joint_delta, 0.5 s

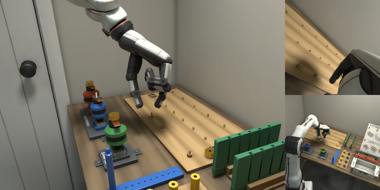R joints 12 11 106 -49 54 26, 590 -199 964, -26 -15 -95, 79 -60 -12, 16, tips 21 40 177, 22 93 178, 9 62 105, -14 57 94, -31 56 84. Torso joints 453. Camera 155 -610 1228, 65 66 -38, 69 -72 -5

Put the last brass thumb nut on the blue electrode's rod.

R530628365369665602499t500500500i500500500m500500500r500500500l500500500
